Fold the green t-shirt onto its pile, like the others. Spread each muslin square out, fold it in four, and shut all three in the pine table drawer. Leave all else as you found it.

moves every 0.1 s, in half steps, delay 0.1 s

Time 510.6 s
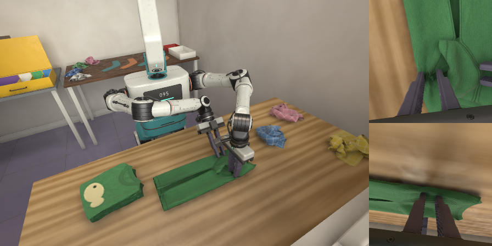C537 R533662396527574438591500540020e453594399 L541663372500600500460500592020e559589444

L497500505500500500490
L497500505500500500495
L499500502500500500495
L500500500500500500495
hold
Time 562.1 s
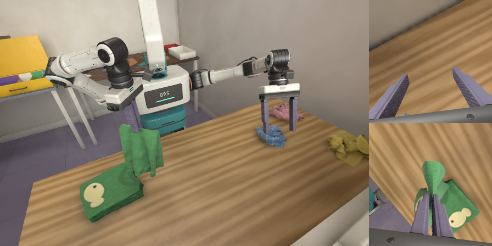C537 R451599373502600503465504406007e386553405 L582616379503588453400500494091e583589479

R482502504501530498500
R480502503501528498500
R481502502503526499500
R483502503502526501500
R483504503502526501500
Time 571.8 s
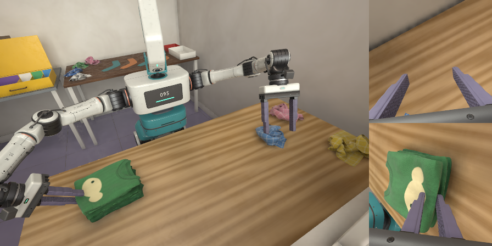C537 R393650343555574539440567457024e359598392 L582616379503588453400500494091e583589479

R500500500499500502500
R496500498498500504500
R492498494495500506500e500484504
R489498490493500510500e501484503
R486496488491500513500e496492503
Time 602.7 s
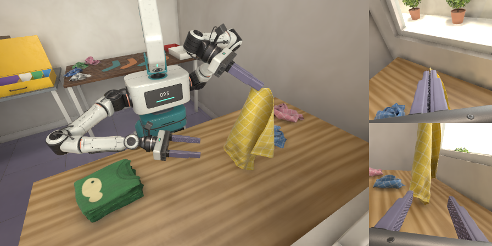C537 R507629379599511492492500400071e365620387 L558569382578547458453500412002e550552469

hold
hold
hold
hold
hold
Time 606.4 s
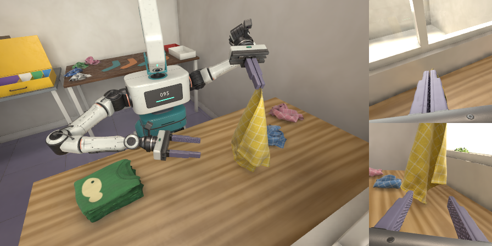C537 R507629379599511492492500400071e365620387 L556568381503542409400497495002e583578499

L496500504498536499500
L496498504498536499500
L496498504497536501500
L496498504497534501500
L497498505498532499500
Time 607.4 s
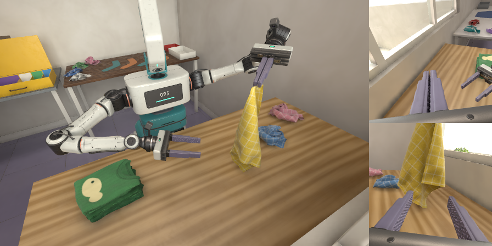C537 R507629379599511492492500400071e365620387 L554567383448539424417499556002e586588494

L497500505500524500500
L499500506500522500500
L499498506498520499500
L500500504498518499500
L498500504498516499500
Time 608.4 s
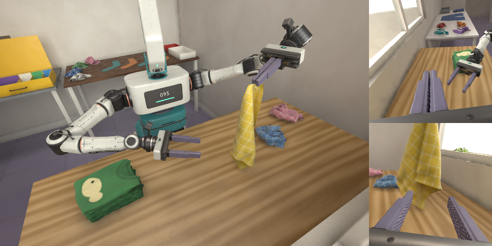C537 R507629379599511492492500400071e365620387 L553567386428537442437500578002e584587482

hold
hold
hold
hold
hold
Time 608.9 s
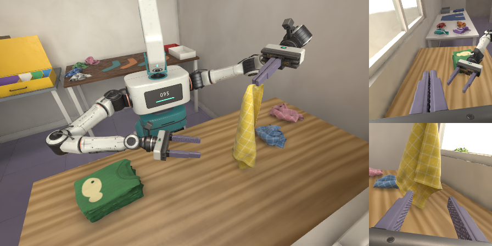C537 R507629379599511492492500400071e365620387 L553567386428537442437500578002e584587482

hold
hold
hold
hold
hold
R501500498501500498497 L497500496500496500500
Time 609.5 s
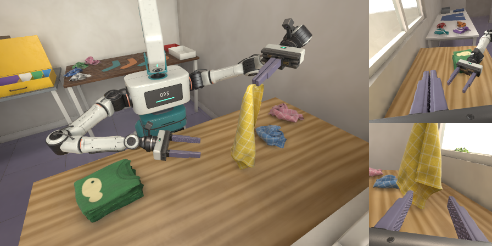C537 R507629379599511492492500400071e365620387 L553567386428537442437500578002e584587482

Re501518503 L496500494500492500500
R502500496498502499500 L493498492500486500500
R504500496498504499500 L489498490500484500500
R505500494499504497500 L488498489500480500500
R505500494501506498493 L487500487500476500500
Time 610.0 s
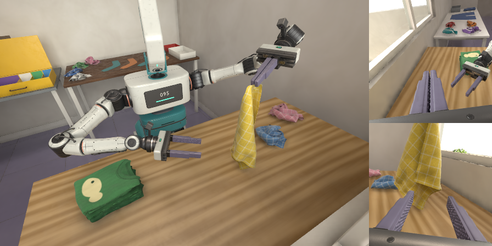C537 R508629378599510491491500400068e366624388 L551567384435537434429500570002e585588486

R506500492501506498500 L485500486500470500500
R506500492499506497497 L483500485500468500500
R507502490499506497500e513536505 L484500483500466500500
R507500490499508497497e512540506 L484498483500466500500
R508500488499508497500e517540506 L481498484500464500500
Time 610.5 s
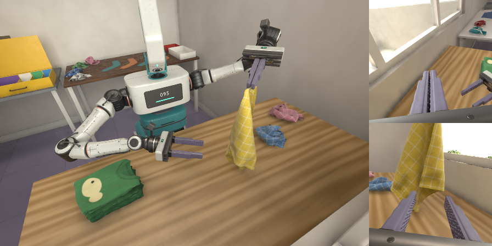C537 R510630375599508485485500401055e368632388 L547567379457537418412500547002e586587494

R507500490501508498496e514538507 L481498484500464500500
R507502490501508498500e514536507 L481500484500464500500
R507500490499508497497e516536508 L482500486500464500500e480456499
R507500490499506497500e516534508 L484498487499466502500e476454495
R507500490499506497500e516532508 L484498487499468502500
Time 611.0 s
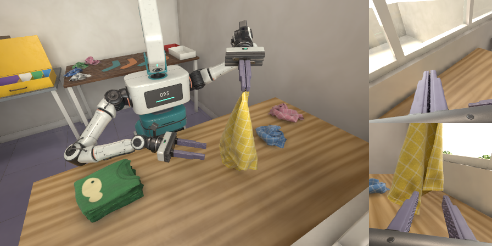C537 R512630373597506478478500402049e372641390 L542566375486537408401501515002e583578496

R507500490499506497500e515530510 L486500488502470501500
R505500491501506498496e515528510 L489500490502472501500
R503500495501506498500e513526509 L488498492500476500500
R504500496e513524509 L492500494500480500500
R504498496498502499500e512520508 L493500496500486500500
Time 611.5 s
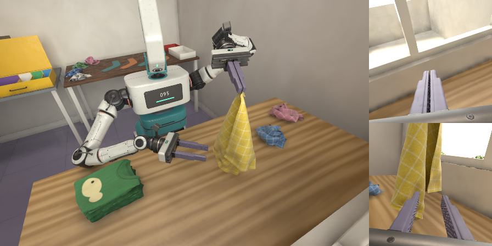C537 R513630371596504473473500404045e376649392 L538566372510538408401500489002e576567491

Re508514506 L495498497498490499500
hold
R503506504503500499500 L496502498500498500500
hold
R498502499500500500500
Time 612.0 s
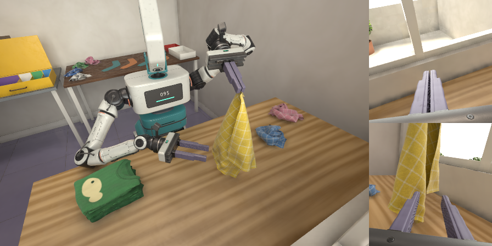C537 R513629369596504471471498404045e377651393 L538566372516537408401500483002e573563489

R498502499
L497498496
hold
hold
R499502497500500500500
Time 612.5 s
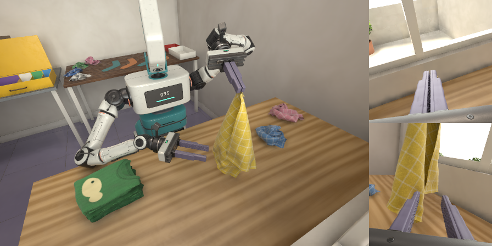C537 R513628369596504471471498404045e377651393 L538566372516537408401500483002e573563489

Re496490496
R498502499e493482492
R498496499e491478491
Re496486494
hold
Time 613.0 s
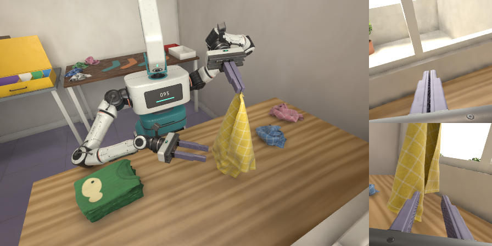C537 R513628368596503471471497404045e376648392 L538566372516537408401500483002e573563489

hold
hold
R500500500
hold
hold
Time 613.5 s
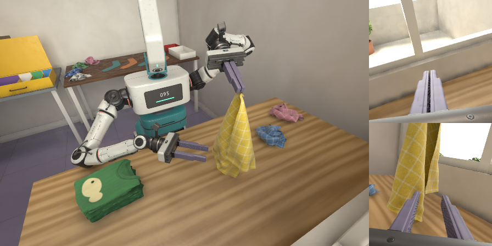C537 R513628368596504471471498404045e376648392 L538566372516537408401500483002e573563489

hold
hold
hold
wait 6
Re496490496
Re492476489
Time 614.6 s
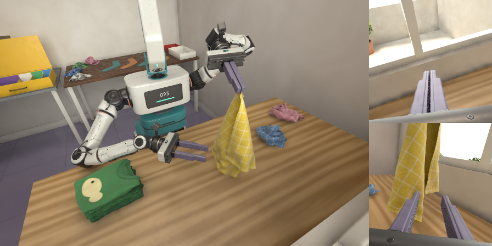C537 R513628368596504471471498404045e376648392 L538566372516537408401500483002e573563489

Re491466487
Re493468487
hold
hold
hold
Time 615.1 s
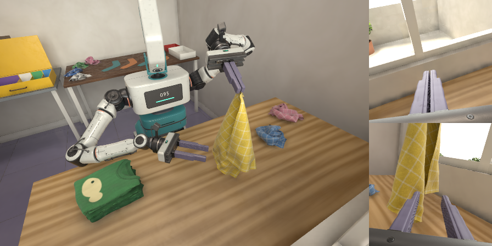C537 R513628368596503471471498404045e375641389 L538566372516537408401500483002e573563489

R501500498501500503500
R504500497502498505500
R506502496503498508500
R508502497504498511500e507474486
R510502498503496513500
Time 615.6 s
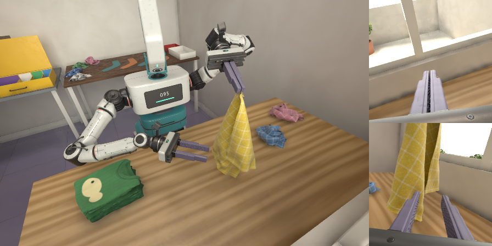C537 R514629368596508472472498404045e375638387 L538566372516537408401500483002e573563489

R511500496504494515497
R511500496505496516500
R511500496504496518500
R511500496504494518500
R512500495504496518500
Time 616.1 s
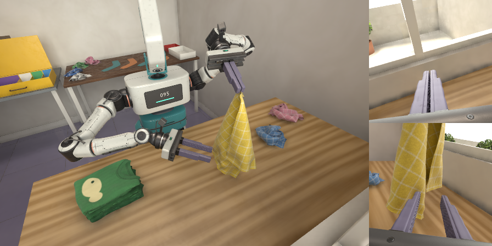C537 R517628367595523477477498403042e378625382 L538566372516537408401500483002e572564489

R512502495504496518500
R511502496506494519500
R511500496505496516500
R511500496504496515500e521462495 Le501500498
R509500496504496513500e515466496
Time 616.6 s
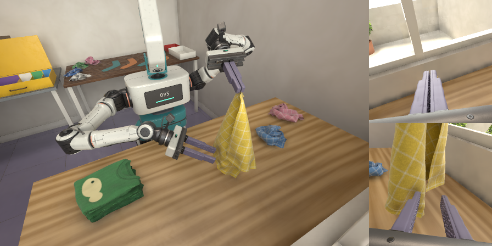C537 R520629366591539482481499402042e383612379 L538566372516537408401500483002e572564489

R505500498504496511500
R504500500503498508500
R504498500501498507500
R503500499
hold
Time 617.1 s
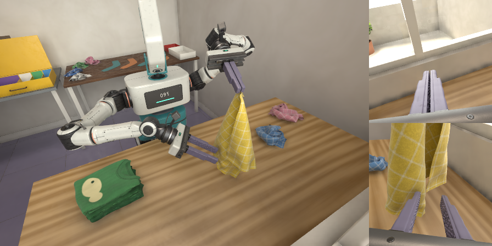C537 R521629365587547486484500401042e388606379 L538566372516537408401500483002e572564489

hold
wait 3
R500494500
R501490498
R501486498
R503484499
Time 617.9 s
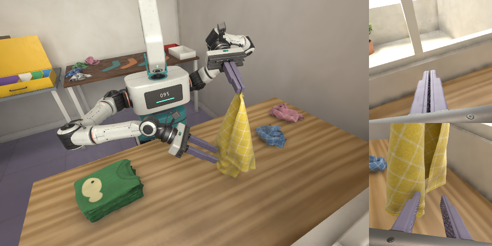C537 R521628365587547486484500401042e388606379 L538566372516537408401500483002e572564489

R504482497
R504482496
R506482496
R506484496
R506486496
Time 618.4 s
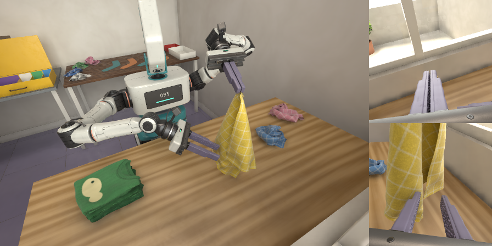C537 R522623364587547486484500401042e390604379 L538566372516537408401500483002e572564489

R509488496
R513492496
R518496496
R521496495
R524496497
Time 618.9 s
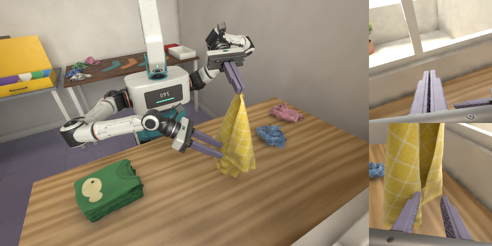C537 R526620363587547486484500401042e393603378 L538566372516537408401500483002e572564489

R527498496
R524502497
R522508496
R521514495
R515516496
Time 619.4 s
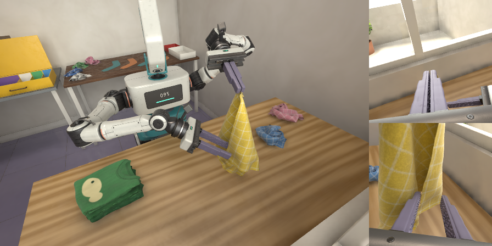C537 R532620362587547486484500401042e400602378 L538566372516537408401500483002e572564489

R507516499
R502516501
R500516500
R498516499
R497516501
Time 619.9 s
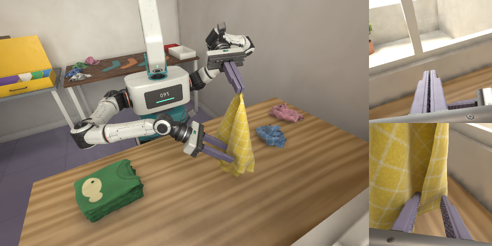C537 R534625362587547486484500401042e401605377 L538566372516537408401500483002e572564489

R497516501e496496500
R497514501e496496500
R497512501e496502500
R497512501502500501500e498508499
hold
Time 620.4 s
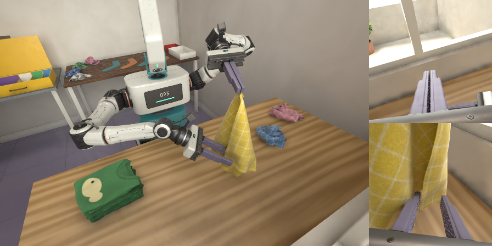C537 R534629362587547486484500401042e400605377 L538566372516537408401500483002e573564489

hold
hold
hold
hold
hold
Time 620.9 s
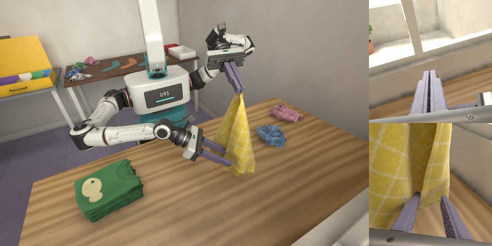C537 R533630362587547486484500401042e400606377 L538566372516537408401500483002e573563489

hold
hold
hold
hold
hold
hold
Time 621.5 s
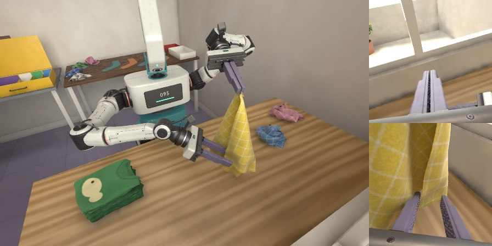C537 R533630362587547486484500401042e400606377 L538566372516537408401500483002e573563489

hold
R502500501500500500490
R504500502500500500481
R505500503
R505500503500500500472
R503500504
R500500504500500500490
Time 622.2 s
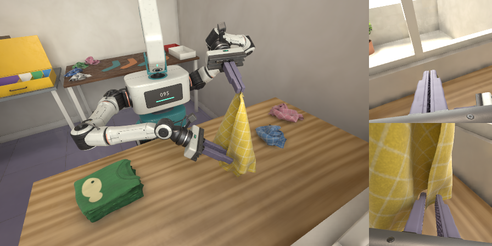C537 R534630362587547486484500401013e401606377 L538566372516537408401500483002e573563489

R500500504500500500486
hold
hold
hold
hold
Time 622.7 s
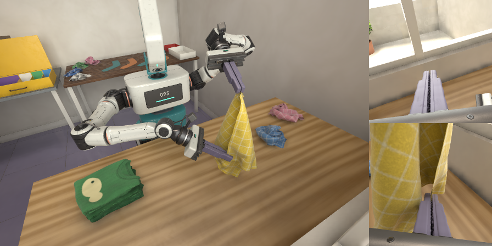C537 R534630363587547486484500401002e401606377 L538566372516537408401500483002e573563489

hold
hold
hold
hold
hold
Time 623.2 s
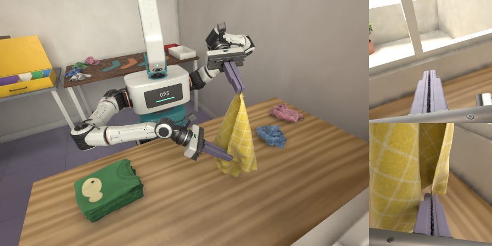C537 R534630363587547486484500401002e401606377 L538566372516537408401500483002e573563489

hold
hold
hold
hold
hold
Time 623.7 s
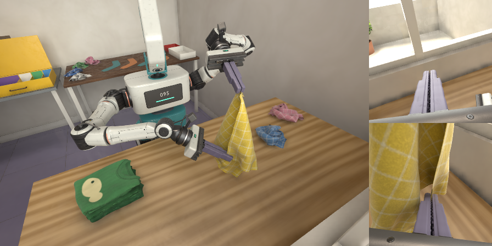C537 R534630363587547486484500401002e401606377 L538566372516537408401500483002e573563489

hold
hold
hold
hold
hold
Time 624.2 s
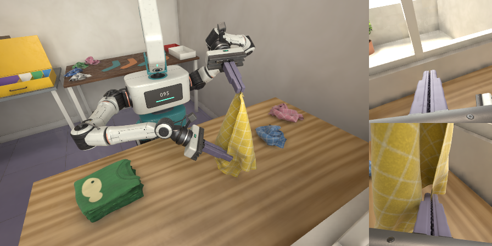C537 R534630363587547486484500401002e401606377 L538566372516537408401500483002e573563489

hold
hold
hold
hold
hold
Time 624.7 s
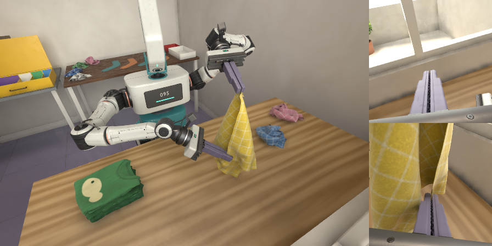C537 R534630363587547486484500401002e401606377 L538566372516537408401500483002e573563489

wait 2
R495500502499498502500 L496502503500504500500
R487500503498498504500 L495502506500508500500
R481498502498496504500 L495504509498510499500
R479498503497494505500 L494504508497510501500
R476498503497494505500 L494504508499512502500
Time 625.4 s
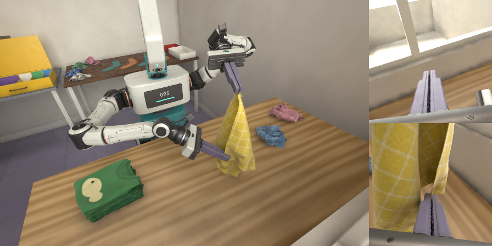C537 R531630363586549488486499401002e399605377 L537567373511536407401500488002e574565490

R473498504496494507500 L493504510500514500500
R470496503496494507500 L494506512500514500500
R470494503496492507500 L494508512499514502500
R467494503498492508500 L491508513499516502500
R462492503497490510500 L491506513500518500500
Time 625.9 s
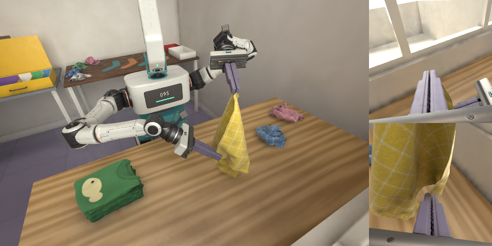C537 R524629364584554491493495400002e394604378 L535568376499536407400499501002e579570494

R460490504495490509500 L490508515500520500500
R458490503495490509500 L490508515497520501500
R456488502497490510500 L490506515497520501500
R453484503497490510500 L489508517499520502500
R450482502495490511500 L489510517499522502500
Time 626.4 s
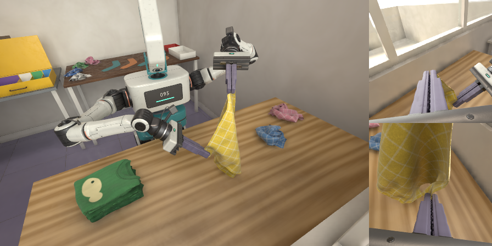C537 R512626365579561497502491400002e387602379 L532570380481534408402499519002e583578499

R449480503495490511500 L488510519499524502500
R448476505496488512500 L491510518499522502500
R448472505496488512500 L489508517497522501500
R450470506496488512500 L488510519498524499500
R450468506496490512500 L488510519500524500500
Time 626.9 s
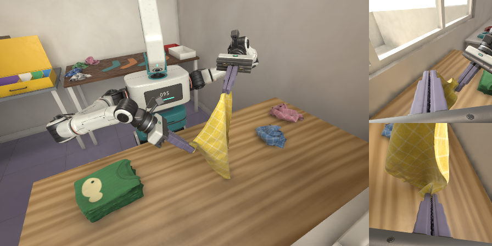C537 R498619366573568501514487402002e380599381 L529573385462533413408499540002e586585502

R452466507495490513500 L488508519499524502500
R453464508494488512500 L488510519499524502500
R455464509495488511500 L488510519497524501500
R457464510496488512500e493474510 L488510519497524501500
R461464511496488512500 L488510519499522502500e502512501
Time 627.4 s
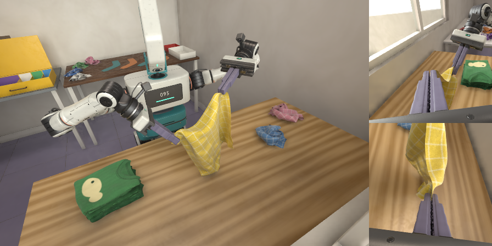C537 R485609369565576505525485404002e377594383 L526575391443531424419499559002e588592503

R464464513495490511500 L490510520499522502500
R469464513495490511500 L489508517498522499500
R471466512496490512500 L489508517498522499500
R473470513496490512500 L489508517499520502500
R475470514495490509500 L490508515499520502500
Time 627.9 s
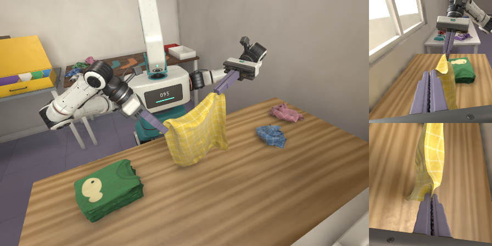C537 R475600372556582508536484408002e378587385 L523578396429530436433499574002e589595501

R478472513495490509500 L490508515500520500500
R480476512495492509500 L491508513500518500500
R484478514497492510500 L493508514500516500500
R485478512498492508500 L493506514497516501500
R486480511496492507500 L494506512497514501500
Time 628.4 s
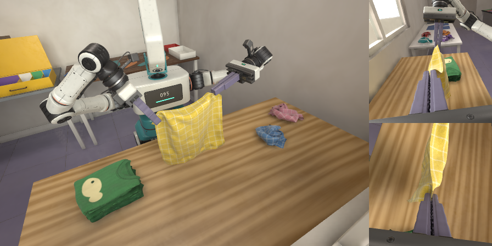C537 R470592376548587509545484412002e381581387 L521580400419529449447499585002e589597498

R488482510496494507500 L493506510500514500500
R490486511497494505500 L493504510500512500500
R491488509497494505500 L494506508500512500500
R492490507498496504500 L495504509499510502500
R495492506498496504500 L496502507499508502500
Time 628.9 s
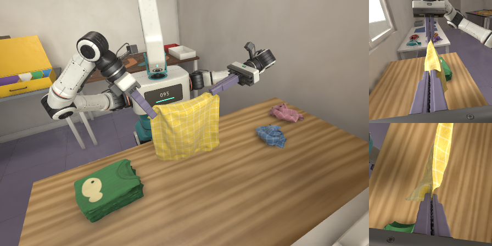C537 R467588378543590509551484415002e383577388 L519581402413528459457500590002e589599495

R496494504 L498502504
hold
hold
hold
hold
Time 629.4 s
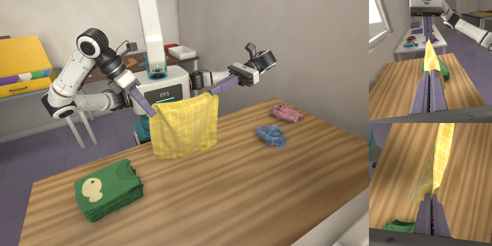C537 R466587379542590509552484416002e384576388 L519581403412527461459500591002e589599494

hold
hold
hold
hold
hold
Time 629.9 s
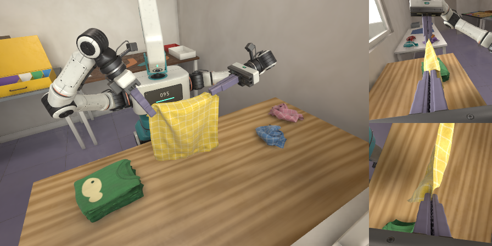C537 R466587379542590509552484416002e384576388 L519582403412527461459500591002e589599494

hold
hold
hold
hold
hold
hold
